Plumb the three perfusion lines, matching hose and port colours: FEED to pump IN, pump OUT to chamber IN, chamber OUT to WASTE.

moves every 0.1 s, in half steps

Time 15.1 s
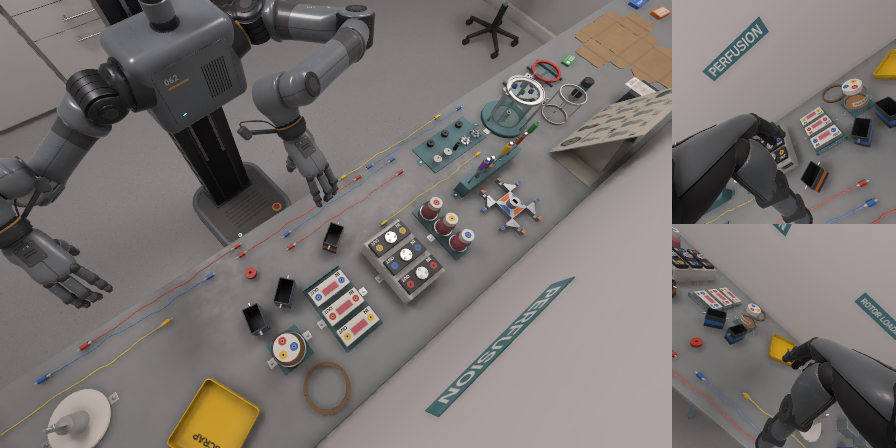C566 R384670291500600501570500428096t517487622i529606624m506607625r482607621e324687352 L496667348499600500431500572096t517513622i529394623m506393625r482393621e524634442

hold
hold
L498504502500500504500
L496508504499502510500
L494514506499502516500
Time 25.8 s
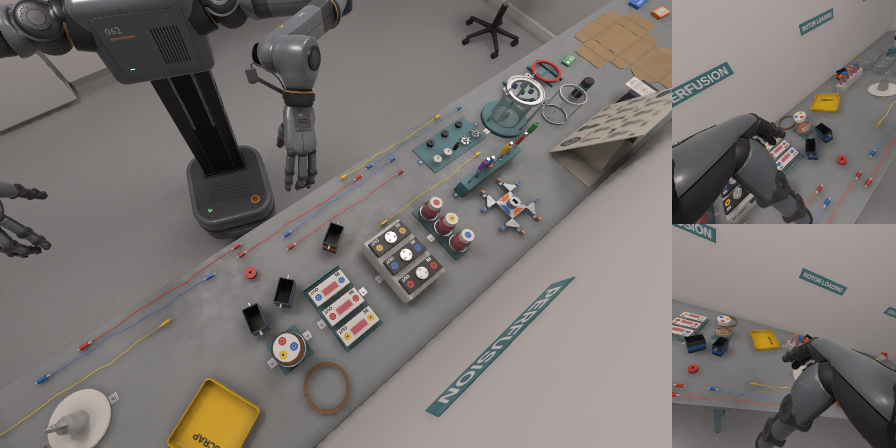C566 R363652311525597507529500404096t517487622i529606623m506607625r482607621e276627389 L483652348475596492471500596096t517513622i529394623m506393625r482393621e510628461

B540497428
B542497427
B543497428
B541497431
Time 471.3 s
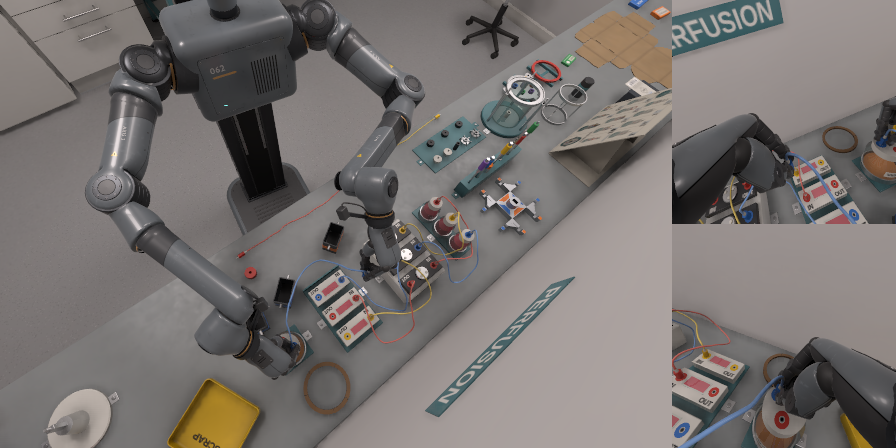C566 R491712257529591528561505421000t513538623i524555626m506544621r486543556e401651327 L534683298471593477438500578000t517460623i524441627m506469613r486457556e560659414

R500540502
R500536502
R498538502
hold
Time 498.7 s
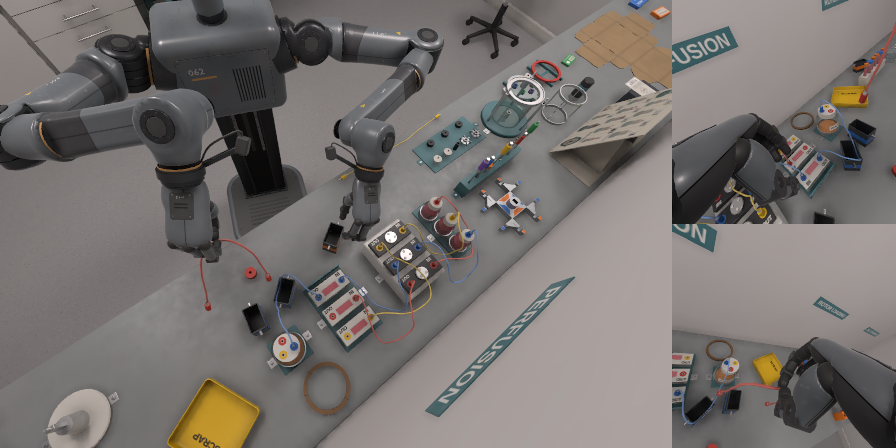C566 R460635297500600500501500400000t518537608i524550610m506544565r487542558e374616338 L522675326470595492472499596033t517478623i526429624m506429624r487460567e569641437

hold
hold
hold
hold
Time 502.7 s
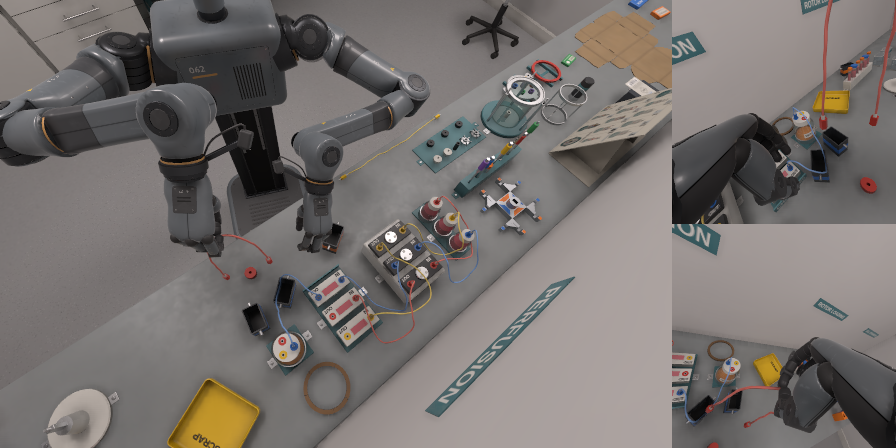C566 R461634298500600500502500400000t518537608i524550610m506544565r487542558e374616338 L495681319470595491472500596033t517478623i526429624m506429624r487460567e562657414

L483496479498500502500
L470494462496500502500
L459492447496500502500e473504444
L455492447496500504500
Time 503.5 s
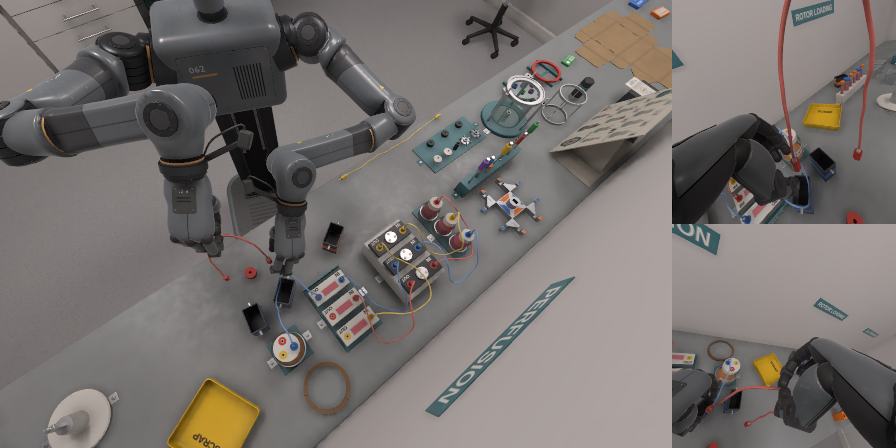C566 R460634298500600500502500400000t518537608i524550610m506544565r487542558e374616338 L479679304467594489472502596033t517478623i526429624m506429624r487460567e552660396

L486500497
L492500500
hold
hold
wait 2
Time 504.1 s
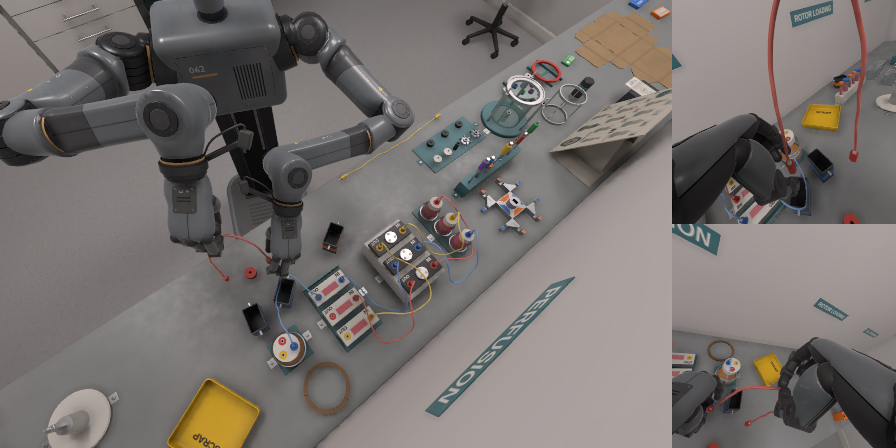C566 R461634298500600500502500400000t518537608i524550610m506544565r487542558e374616338 L478679304467594488472502596033t517478623i526429624m506429624r487460567e551660394

L498500500498500502500t500497500i500502500m500502500
Lt500495500i500504500m500504500
Lm500504500
L500500502t500496500i500504500m500504500
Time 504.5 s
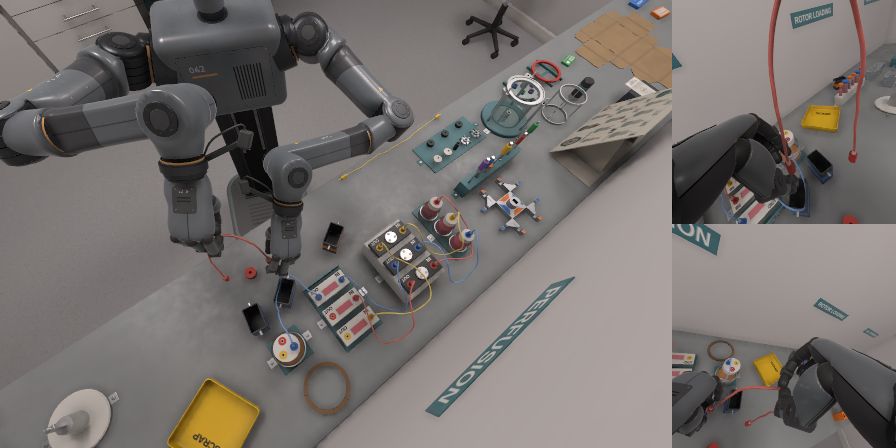C566 R461634298500600500502500400000t518537608i524550610m506544565r487542558e374616338 L477679304466593488472503596025t517474623i525432624m506433624r487460567e551660395

Lt500496500i500504500m500504500
Li500504500m500504500
Lt500497500i500504500m500504500
Lt500497500i500504500m500504500
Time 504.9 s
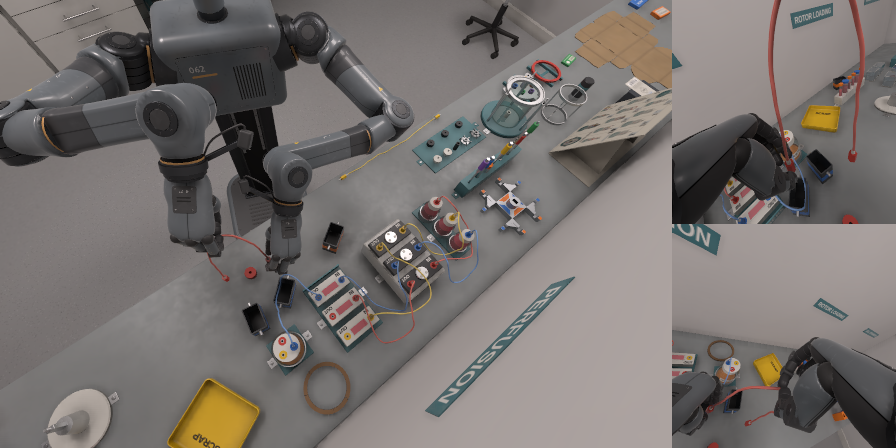C566 R461634298500600500502500400000t518537608i524550610m506544565r487542558e374616338 L477679304466593488472503596017t517470623i525436624m506437624r487460567e551660395

Lt500496500i500504500m500504500
Lt500496500i500504500m500504500
Lt500496500i500504500m500504500
Lt500496500i500504500m500504500
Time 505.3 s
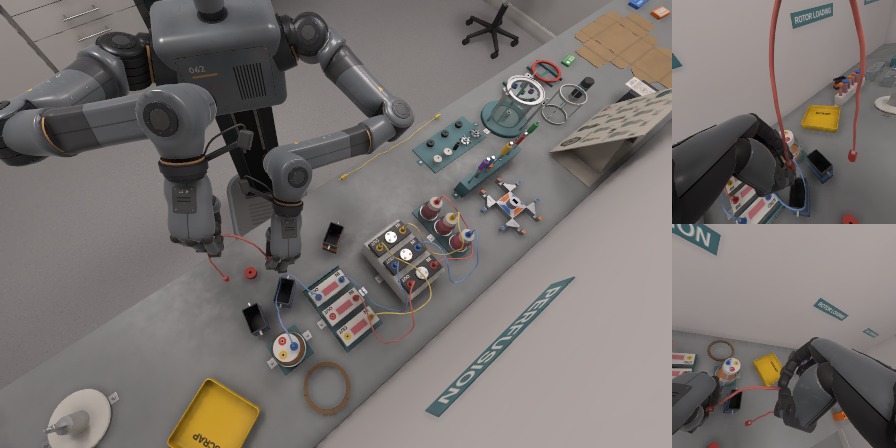C566 R461634298500600500502500400000t518537608i524550610m506544565r487542558e374616338 L477679304466593488472503596009t517467624i525441625m506442624r487460567e551660395

Lt500501500i500499500m500505500
Li500499500m500505500
Lt500498499i500502499m500499500
Lt502478492i499512496m500507495r500500499
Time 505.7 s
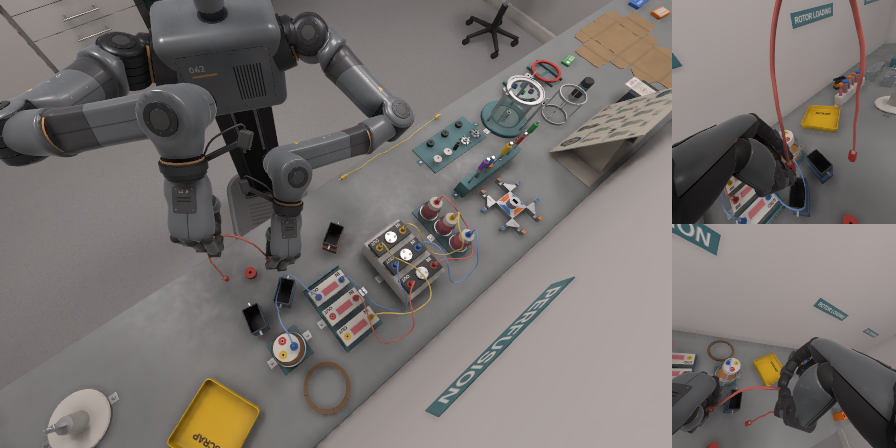C566 R461634298500600500502500400000t518537608i524550610m506544565r487542558e374616338 L477679304466593488472503596007t517467624i525440625m506447624r487460567e551660395

Lt505461481i498522491m500515490r500500497
Lt509453469i498528486m500521486
Lt510457472i498530485m500515490r500500497
L500498500t510459473i497532484m500515490r500500497
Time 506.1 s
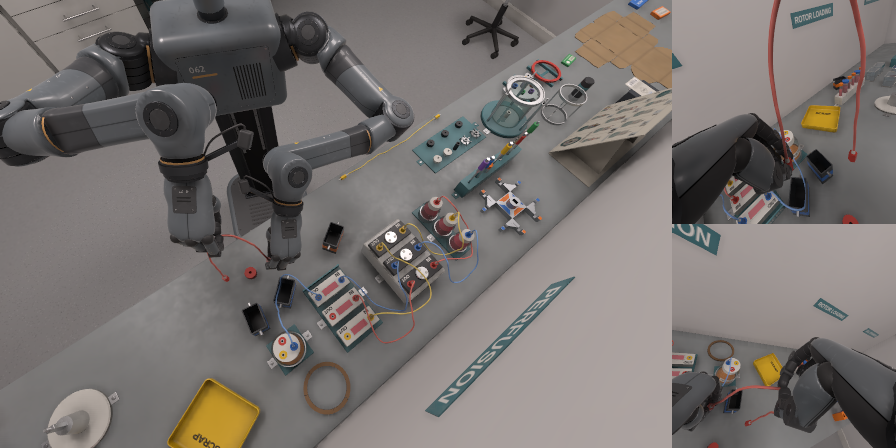C566 R461634298500600500502500400000t518537608i524550610m506544565r487542558e374616338 L477679304466593488472503596000t515459621i525440625m506453620r487460564e551660395

R500500500500500498500 L502488500i497533483r500500497
R498500500500500494500 L504474500t510459473m500516490r500500497
R496500498503500488500 L508452502500500502500i497534483r500500497
R496500498505500482500 L510432503
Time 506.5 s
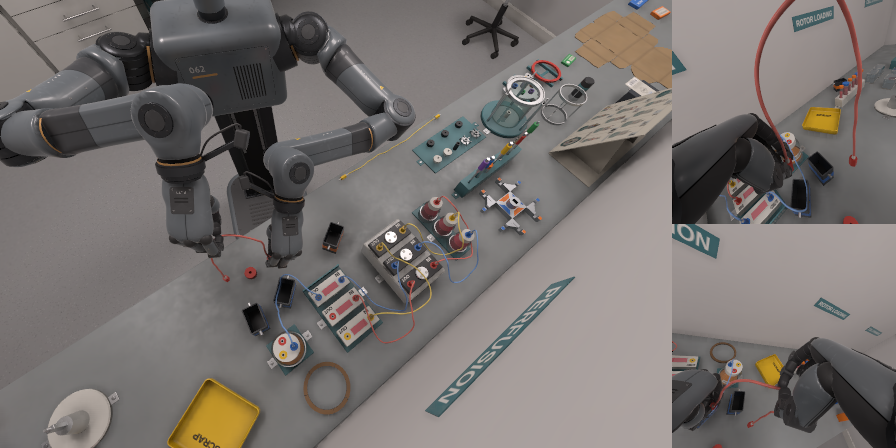C566 R461634298505600501502501400000t518537608i524550610m506544565r487542558e372617338 L479673304465593487472503596000t515459622i525440625m506454620r487460560e551658394

R496500498505500478500 L512414501502500502500t511457472i497534482m500516489r500499498e505456488
R496502498505500476500 L514404501e503450486
R496502498506500474500 L516398501502500502500e501448486
R496502498506500474500 L516400501i497535482r500499499
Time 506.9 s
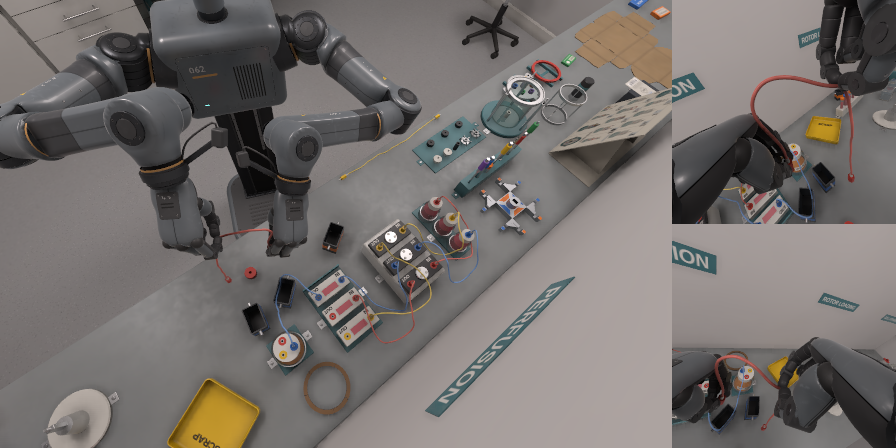C566 R460634298523597505502504400000t518537608i524550610m506544565r487542558e365621339 L482653304464593488472501596000t515459622i525440626m506454620r487459558e552648392

R496502498506500474500 L516400501500500502500
R496502496504502474500 L512398501500500502500
R496504496504500474500 L508398500502500502500i497535481m500516489r500499499
R496504498506500474500 L502400498502500502500
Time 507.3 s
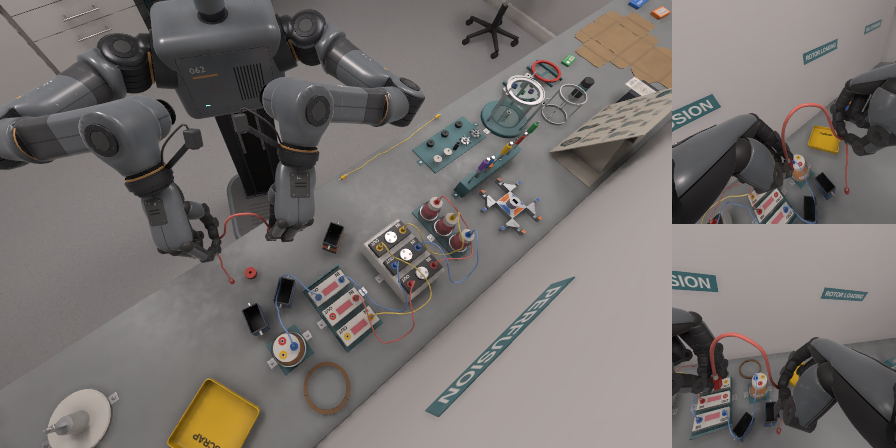C566 R460635297541591508503507400000t518537608i524550610m506544565r487542558e358626342 L484630304462592489472500596000t515459622i525440626m506454620r487458557e550637388

R496504496507500476500 L496400496500498502500
R498504494509498479500 L494400496500498502500
R498504494509498483500 L494410496500500502500
R498504494509498487500e483504509 L496424496500500502500
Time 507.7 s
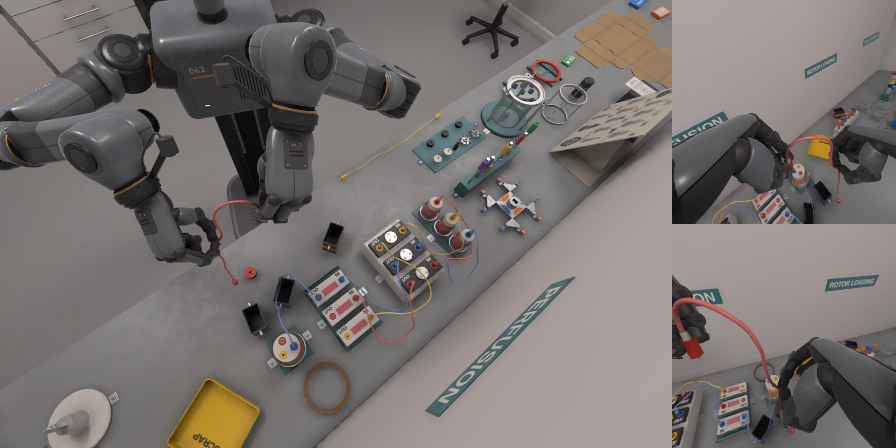C566 R460635296556582514505513401000t518537608i524550610m506544565r487542558e353630344 L483609304461591490472499596000t515459622i525440626m506454621r486457556e543625383

R500502496507498490500 L498446498500500502500t512457472i497536480m500516489
R500500498504498496500 L498466500
L500484500
hold
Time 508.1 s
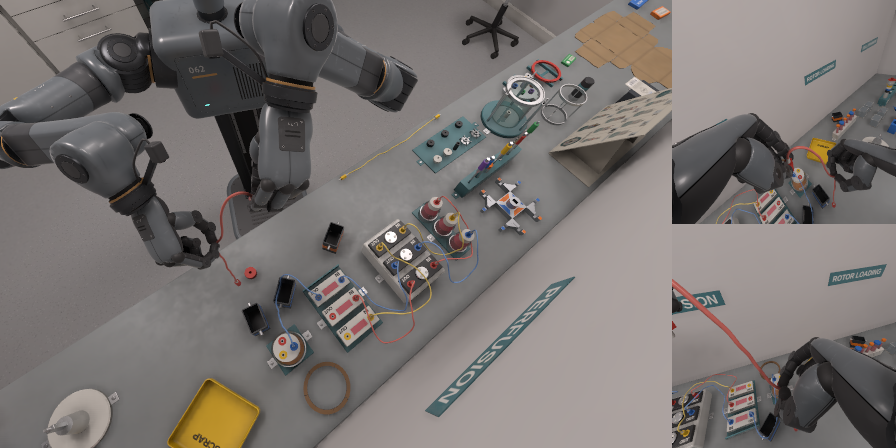C566 R460636296559579517507517402000t518537608i524550610m506544565r487542558e352630345 L483600303460591490472498596000t516459622i525440626m506455620r486457556e540620381

hold
hold
R500500500 L500500500
hold
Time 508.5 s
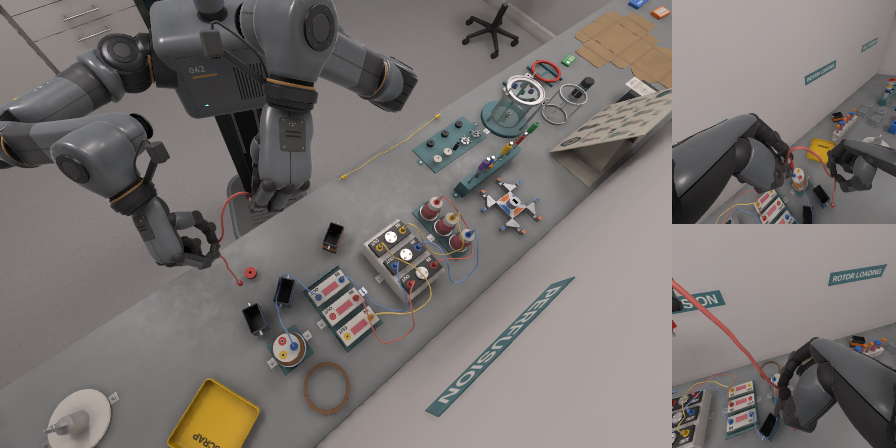C566 R460636296559579517507517402000t518537608i524550610m506544565r487542558e352630345 L483600303460591490472498596000t516459622i525440626m506455620r486457556e540620381

Rt500504498i500497497r500500501
Rt500495500i501507499m500500503r500499504
Rt500486501i502519500m500500506r500499505
Rt499480501i502524500m500500506r500499506
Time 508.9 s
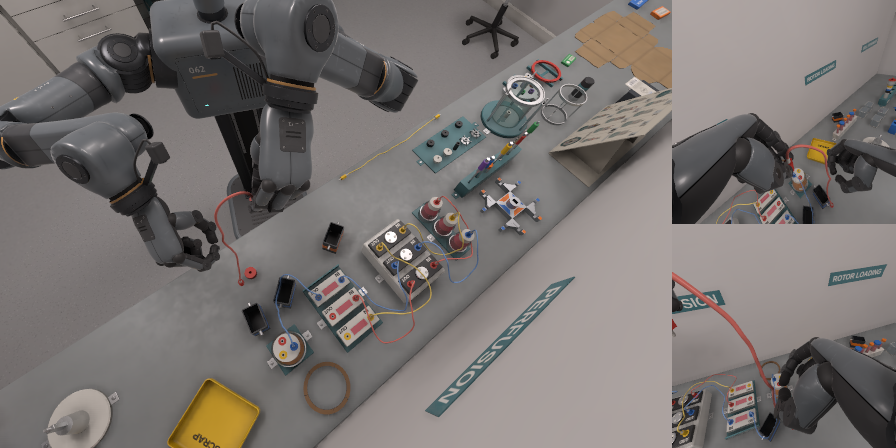C566 R460636296559579517507517402001t518533608i525557609m506544568r487541561e352630345 L483601303460591490472498596000t516459622i525440626m506455620r486457556e540620381

Rm500500506r500499505
Rm500500504r500499504 Lt512456472i497537479
Rt500498499m500500503
hold
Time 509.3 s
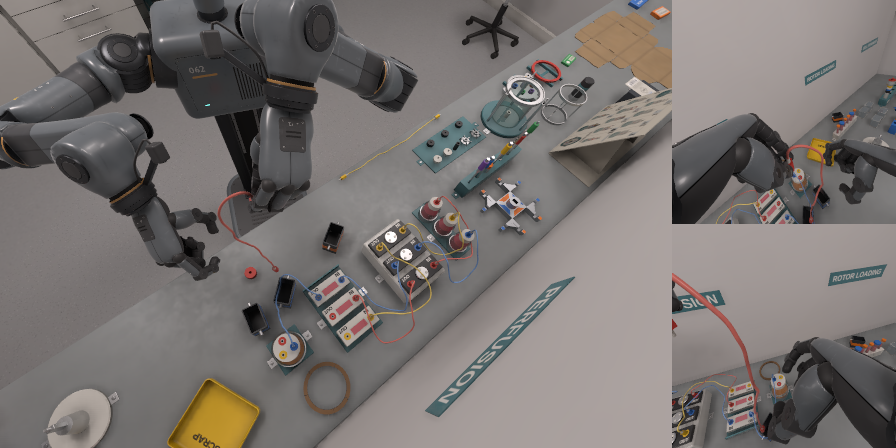C566 R460636296559579517507516402025t517518609i527575609m506544574r487540566e352630345 L483600303460591490472498596000t516459622i525440626m506456620r486457556e540620381

hold
R496500500
R486496497
R468488492
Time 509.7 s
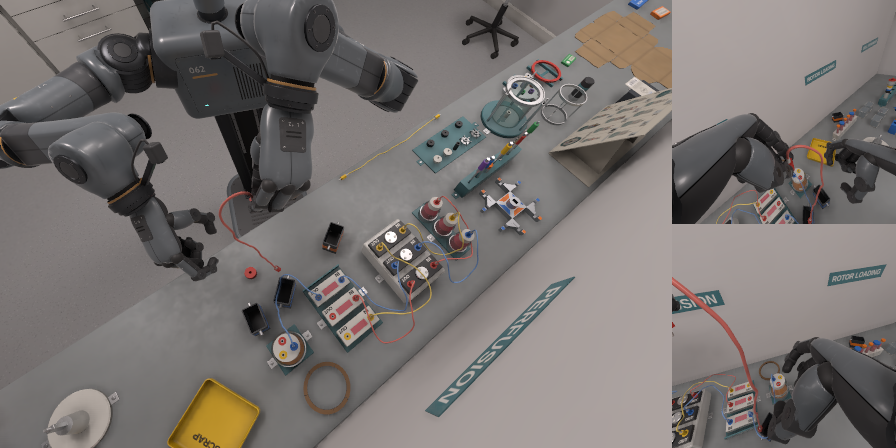C566 R459635295559579517507516402025t517518608i527575609m506544575r487540567e351630345 L483601303460591490472498596000t516459623i525440626m506456620r486457556e540620381

R449482485
R431476480 Li497538479m500516489
R433478482
R451482487500498498500
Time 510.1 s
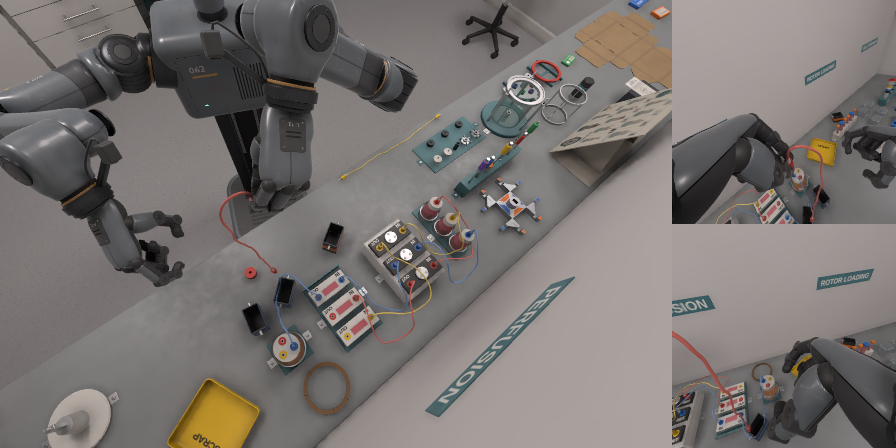C566 R446631291559579517507516402025t517518608i527575609m506544575r487540567e344629351 L483600303460591490472498596000t516460623i525440626m506456620r486457556e540620381

R472488492
R490496495 Lt512455471i497539478
hold
hold
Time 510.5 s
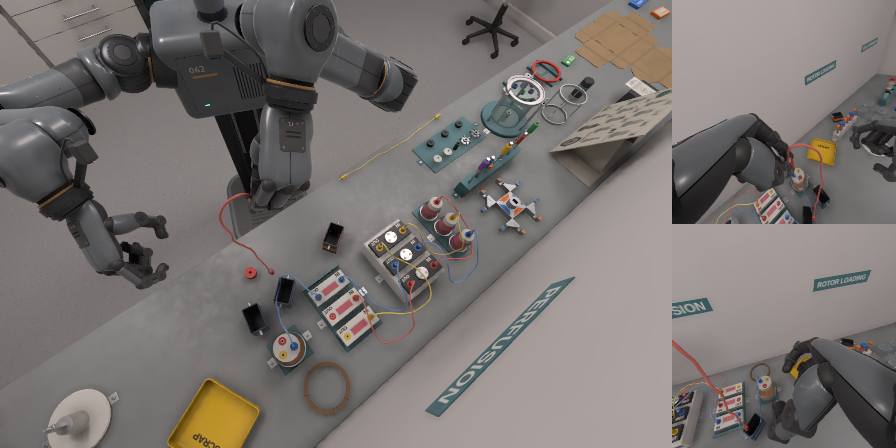C566 R442630290559578518508516402025t517518608i527575609m506544575r487540567e342628352 L483601303460591490472498596000t518458622i525439627m506461618r486457556e540620381

Lt510458473i497541477m500510492
Lt510459474i497542476m500505496
hold
Rt500498502i500503504m500500503
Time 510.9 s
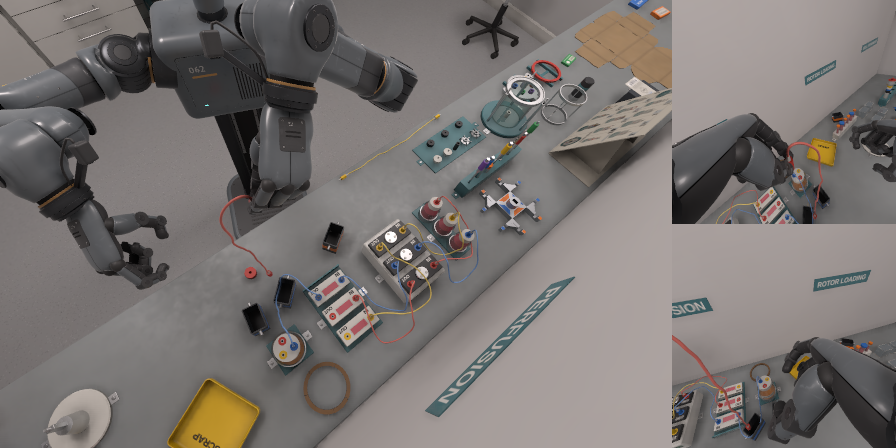C566 R442630290559578518508516402025t517518608i527575609m506544575r487540567e343628352 L483600303460591490472498596000t517457622i525438627m506466615r486457556e540620381

Rt500492510i501512513m500504520
Rt500480515i502523515m500521540
Rt500473511i502525509m500554544
Ri501515502m500556529
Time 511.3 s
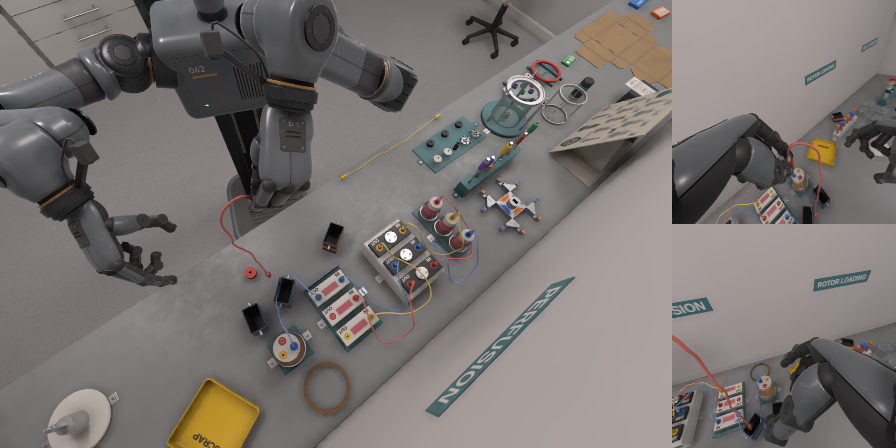C566 R442630290559578518508516402065t516500623i528598624m506564615r487540567e343628352 L483600303460591490472498596000t517457622i525438627m506466615r486457556e540620381

Ri501507499m500543509
Rt500495499i500503499m500519500 Lt511459474
Lt511460474i497543475
Lt512460474
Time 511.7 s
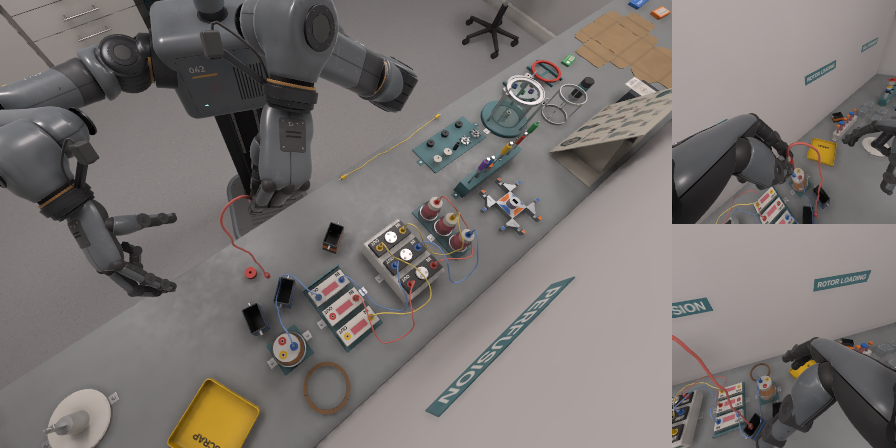C566 R442630290559578518508516402096t516487622i529606623m506606625r487540567e343628352 L483600303460591490472498596000t518457623i525438627m506466615r486457556e540620381

Lt510460474
Lt510460474
hold
R500502502t500503501i499491502m500496500
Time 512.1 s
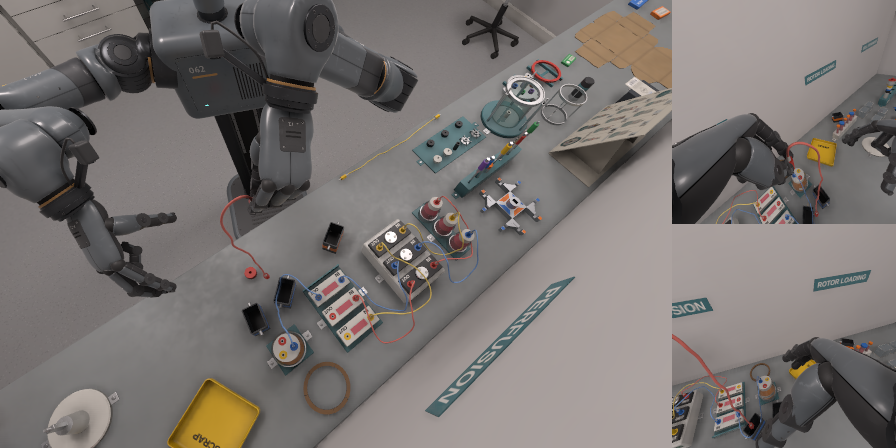C566 R442630290559578518508516402096t516487622i529606623m506607625r487540567e343628352 L483600303460591490472498596000t518457623i525438627m506467614r486457556e540620381

R500508502500500502500t500509502i499485502m500491500
R502516502498500504500t500511502i498484501m500488500
R504530506496498504500t500511501i499488500m500488500
R504542508496496504500t500511500i499489500m500488500 Lt509460475
